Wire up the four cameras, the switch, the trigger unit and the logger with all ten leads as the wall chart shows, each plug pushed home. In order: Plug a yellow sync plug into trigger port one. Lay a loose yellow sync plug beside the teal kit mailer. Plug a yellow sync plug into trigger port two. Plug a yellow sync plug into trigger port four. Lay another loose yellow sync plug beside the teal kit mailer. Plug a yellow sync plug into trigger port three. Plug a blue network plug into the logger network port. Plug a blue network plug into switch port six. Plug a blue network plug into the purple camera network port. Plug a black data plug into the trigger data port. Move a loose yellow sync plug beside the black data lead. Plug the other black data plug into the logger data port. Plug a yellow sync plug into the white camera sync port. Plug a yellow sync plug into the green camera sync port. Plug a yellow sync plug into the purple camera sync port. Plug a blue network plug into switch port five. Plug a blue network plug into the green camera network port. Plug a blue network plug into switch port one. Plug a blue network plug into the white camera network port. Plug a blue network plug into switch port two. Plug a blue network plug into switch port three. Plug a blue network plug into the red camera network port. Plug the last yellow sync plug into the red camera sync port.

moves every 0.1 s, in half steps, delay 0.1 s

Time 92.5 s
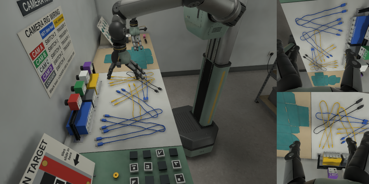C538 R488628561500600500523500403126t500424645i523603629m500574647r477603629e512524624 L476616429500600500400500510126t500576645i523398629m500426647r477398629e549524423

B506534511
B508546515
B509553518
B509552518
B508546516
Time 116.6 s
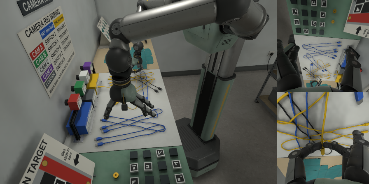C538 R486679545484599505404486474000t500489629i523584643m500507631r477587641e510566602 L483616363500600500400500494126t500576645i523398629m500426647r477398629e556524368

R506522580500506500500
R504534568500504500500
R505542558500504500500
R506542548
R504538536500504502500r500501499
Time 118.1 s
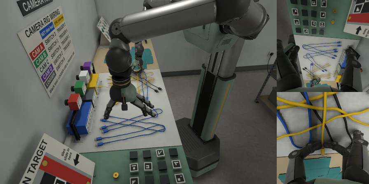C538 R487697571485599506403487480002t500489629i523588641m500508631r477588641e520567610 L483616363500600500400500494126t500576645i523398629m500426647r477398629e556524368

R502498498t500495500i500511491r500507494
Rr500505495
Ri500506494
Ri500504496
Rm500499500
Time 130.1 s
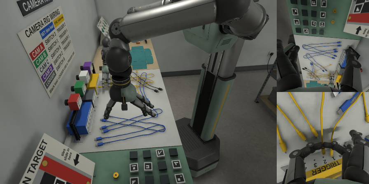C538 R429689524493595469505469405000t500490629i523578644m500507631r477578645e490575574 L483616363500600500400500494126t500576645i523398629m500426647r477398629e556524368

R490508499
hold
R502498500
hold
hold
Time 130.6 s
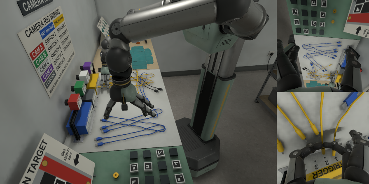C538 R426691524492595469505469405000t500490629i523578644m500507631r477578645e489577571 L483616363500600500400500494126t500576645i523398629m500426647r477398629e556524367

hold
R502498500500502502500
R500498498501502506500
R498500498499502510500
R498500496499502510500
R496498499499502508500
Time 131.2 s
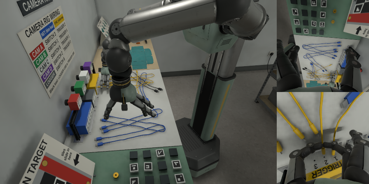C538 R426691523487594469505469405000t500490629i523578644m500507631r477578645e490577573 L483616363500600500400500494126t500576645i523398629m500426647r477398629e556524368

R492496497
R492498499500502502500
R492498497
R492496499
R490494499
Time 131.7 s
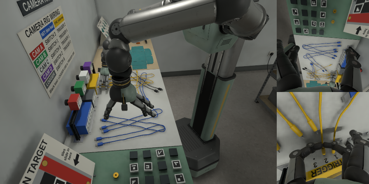C538 R423691523484594469505469405000t500491629i523578644m500507631r477578645e490578573 L483616363500600500400500494126t500576645i523398629m500426647r477398629e556524368

R490494499
hold
hold
hold
hold
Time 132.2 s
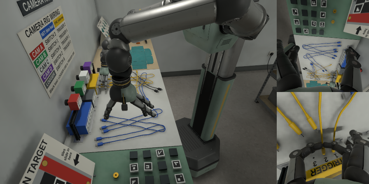C538 R422691523484594469505469405000t500491629i523578644m500507631r477578645e489578571 L483616363500600500400500494126t500576645i523398629m500426647r477398629e556524368

hold
R492496499
R488494500
R484494500
R480492500
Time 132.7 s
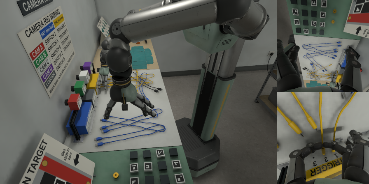C538 R421691523485594469505470405000t500490629i523578644m500507631r477578645e489579571 L483616363500600500400500494126t500576645i523398629m500426647r477398629e556524368

R478492499
R473490497
R477492497
R476488499
hold
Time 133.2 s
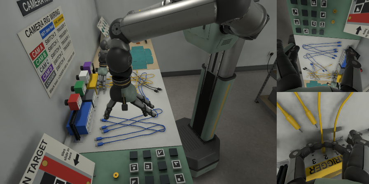C538 R419691523485594469505470405000t500490630i523578644m500508632r477578645e488579568 L483616363500600500400500494126t500576645i523398629m500426647r477398629e556524368

R482490498
hold
hold
hold
R490494499
R498496498t500506496i500500501
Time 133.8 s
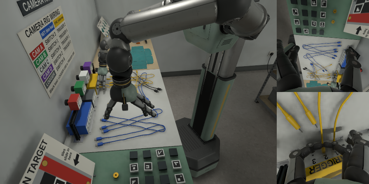C538 R419691523485594469505470405000t500490630i523578644m500508632r477578645e488579567 L483616363500600500400500494126t500576645i523398629m500426647r477398629e556524368

R500498500t500503497i500506498m500494495r500506497
R502498500t500498498i500516491m500501497r500516490
Rt500494500i500517490m500506499r500517489
R502492500t500499500i500515490m500501500r500513491
R508478501t500496501i500511491m500504501r500510493
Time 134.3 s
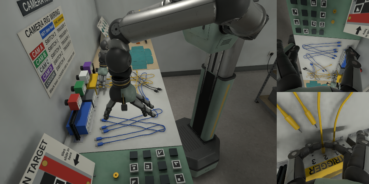C538 R419691522484594469505469405006t500487629i523594636m500511630r477593636e488579569 L483616362500600500400500494126t500576645i523398629m500426647r477398629e556524368

R518464502t500496500m500503500e500474520
R541456505t500497500r500505496
R558456511502496500500
R551466518508486499500r500502498
R534480518512476497500
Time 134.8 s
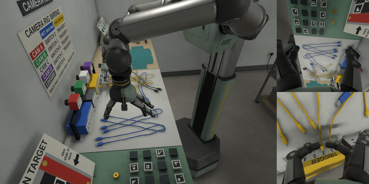C538 R426683524484594469506470405012t500484629i523599633m500514630r477601630e492572579 L483616363500600500400500494126t500576645i523398629m500426647r477398629e556524367

R527490519516472496500
R525494521518472496500
R523494523518472498500
R521498522516472498500
R523504521514474498500
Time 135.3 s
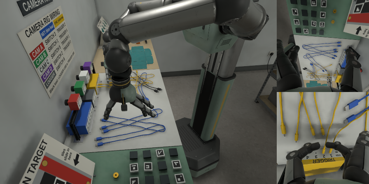C538 R434680531493598481531484406012t500484629i523599633m500514630r477602629e491567580 L483616362500600500400500494126t500576645i523398629m500426647r477398629e556524368

R523512521514478498500
R518514518510484501500
R511512511506490501500
R509508505504494500500
hold
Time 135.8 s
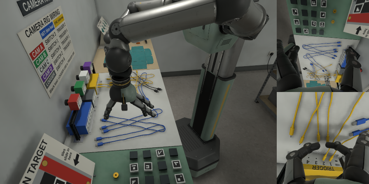C538 R438683535496599489545492411012t500484629i523599633m500514630r477603629e491567579 L483616363500600500400500494126t500576645i523398629m500426647r477398629e556524368

hold
hold
hold
R501518506
R501538512500502502500
R501544512e494518481
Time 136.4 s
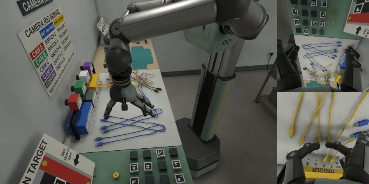C538 R438686536496599490546493412012t500484629i523599633m500514630r477603629e490568578 L483616363500600500400500494126t500576645i523398629m500426647r477398629e556524368

R499538510e496520482
R501530506500500502500e496520484
R504526503
R502520500
R502518502
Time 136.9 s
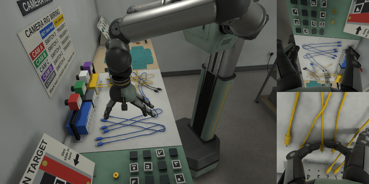C538 R438695538495599490546493411012t500484629i523599633m500514630r477603629e490573575 L483616363500600500400500494126t500576645i523398629m500426647r477398629e556524368

R502508500
hold
R502498500
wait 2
R504496501
R506494501t500502500m500498500
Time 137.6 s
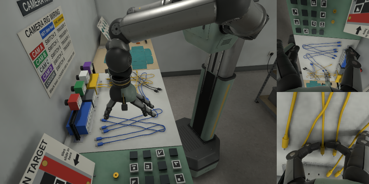C538 R438698538495599490546493411012t500484629i523599633m500514630r477603629e489575573 L483616363500600500400500494126t500576645i523398629m500426647r477398629e556524368

Rt500505500m500495500
Rt500505500
Rt500505500m500495500
Rt500504500m500495500
Rt500504500m500495500
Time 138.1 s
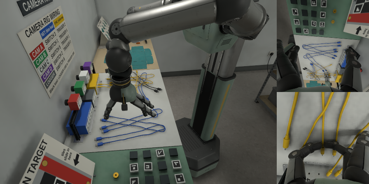C538 R438698538495599490546493411003t500488629i523599633m500509630r477603629e490574574 L483616363500600500400500494126t500576645i523398629m500426647r477398629e556524368

Rt500500499m500498499
Rt500503498i500502498m500495497r500497502
Rt500505497i500499501m500491495r500494505
Rt500506497i500496503m500491495r500494505
R502496500i500494504r500494505
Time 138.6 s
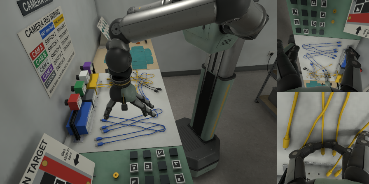C538 R438698538495599490546493411000t500489629i523598634m500507631r477600631e490574574 L483616363500600500400500494126t500576645i523398629m500426647r477398629e556524368

R502480500i500494504r500494505
R500462502498502500500t500506496i500493504r500493505
R492456503494510499500i500493504r500493504
R486462504489518495500i500493504r500493504
R478474505485524496500i500493504r500493504
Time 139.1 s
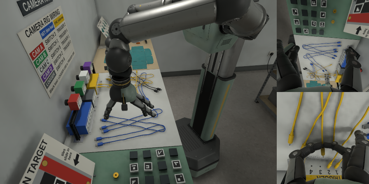C538 R437692538495599488543491410000t500490629i523588640m500507631r477590639e491571577 L483616363500600500400500494126t500576645i523398629m500426647r477398629e556524368

R475484507483528496500i500493504r500493504
R475492507481530496500i500494503r500493504
R474494505481530496500r500494503
R478502505483526496500
R482510504488520498500
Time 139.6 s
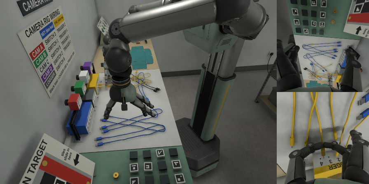C538 R430688540494596473515474405000t500490629i523579645m500507631r477579645e492573580 L483616363500600500400500494126t500576645i523398629m500426647r477398629e556524368

R482512500492512501500
R482510498
R490506497
hold
hold
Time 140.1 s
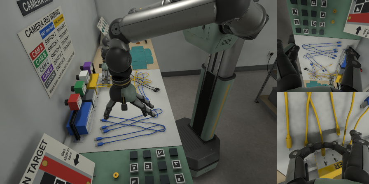C538 R425691540492595469508469405000t500490629i523579645m500507631r477578645e492577577 L483616363500600500400500494126t500576645i523398629m500426647r477398629e556524368

hold
hold
hold
R502500498501498496500
R504504498501496492500
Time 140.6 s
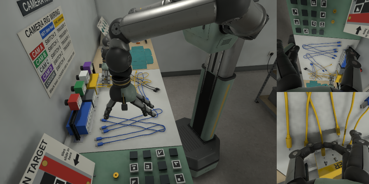C538 R425691540492595469508469405000t500490629i523579645m500507631r477578645e492577577 L483616363500600500400500494126t500576645i523398629m500426647r477398629e556524368

R504504498501494492500
R504504500501494492500
R506504499501494492500
R506504499503494492500
R506504499503496494500
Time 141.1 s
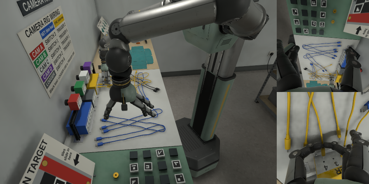C538 R426693540502595469511469405000t500490629i523579645m500507631r477578645e488579569 L483616363500600500400500494126t500576645i523398629m500426647r477398629e556524368

R504502498501496494500
hold
hold
hold
hold
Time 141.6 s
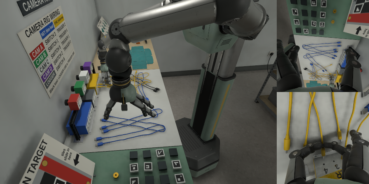C538 R426694540506595470512470405000t500490629i523579645m500507631r477578645e487581562 L483616363500600500400500494126t500576645i523398629m500426647r477398629e556524367

hold
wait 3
R506496499
hold
hold
hold
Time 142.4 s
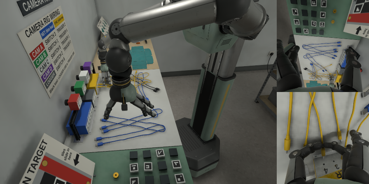C538 R426694540506595471512470405000t500490629i523579645m500507631r477578645e487581563 L483616363500600500400500494126t500576645i523398629m500426647r477398629e556524367

R500490500498502500500
R494484499498504500500
R496486500
R502494500500502500500
hold
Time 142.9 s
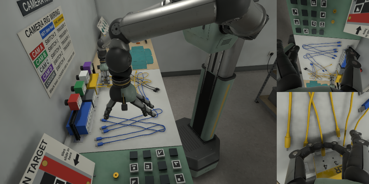C538 R425692540506595469510469405000t500490629i523579645m500507631r477578645e487580563 L483616363500600500400500494126t500576645i523398629m500426647r477398629e556524367

hold
hold
hold
hold
hold
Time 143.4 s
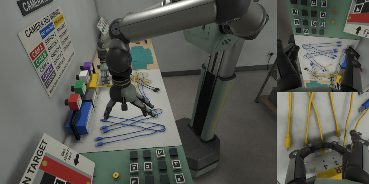C538 R425692540506595469510469405000t500490629i523579645m500507631r477578645e487580563 L483616363500600500400500494126t500576645i523398629m500426647r477398629e556524367

R502496498
R498498498500500502500
R494498499
R492498499
R494496497
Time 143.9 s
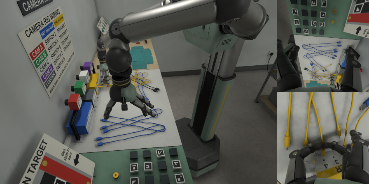C538 R423692540505595469510469405000t500490629i523579645m500507631r477578645e486581562 L483616363500600500400500494126t500576645i523398629m500426647r477398629e556524367

R494496499
R496494499
R498492498
R498490500
R496490499
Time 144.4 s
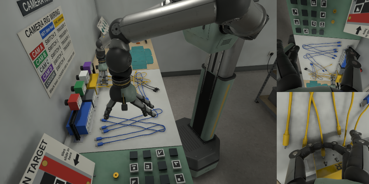C538 R421692540505595470510469405000t500490629i523579645m500507631r477578645e486582558 L483616363500600500400500494126t500576645i523398629m500426647r477398629e556524367

R494490499
R492492497
R494492497500498502500
hold
R498494498500500502500
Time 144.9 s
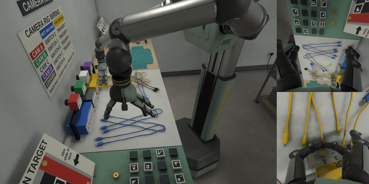C538 R420691540505595470511469405000t500490629i523579645m500507631r477578645e485583555 L483616363500600500400500494126t500576645i523398629m500426647r477398629e556524368

hold
hold
R494494501
R488494501
R486492498
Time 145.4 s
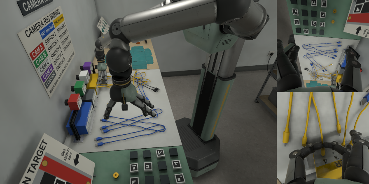C538 R419691540505595470510469405000t500490629i523579645m500507631r477578645e485583554 L483616363500600500400500494126t500576645i523398629m500426647r477398629e556524368

R484492498
R480490499
R478490499
hold
R478488499
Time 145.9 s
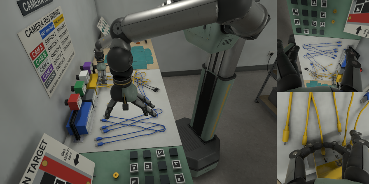C538 R419691540506595470510469405000t500490629i523579645m500508631r477578645e486587548 L484616363500600500400500494126t500576645i523398629m500426647r477398629e556524368

hold
hold
hold
hold
hold
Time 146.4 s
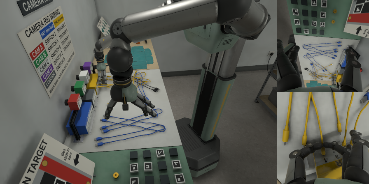C538 R418691540506595470510469405000t500490629i523579645m500508631r477578645e486588547 L484616363500600500400500494126t500576645i523398629m500426647r477398629e556524368

hold
R479486497
R481484496
hold
hold
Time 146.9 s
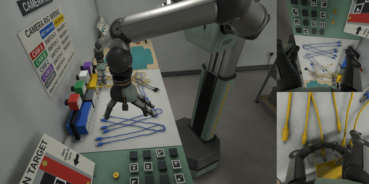C538 R418691540506595470510470405000t500490630i523579645m500508631r477578645e485587548 L483616362500600500400500494126t500576645i523398629m500426647r477398629e556524368

hold
hold
hold
hold
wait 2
R494492499
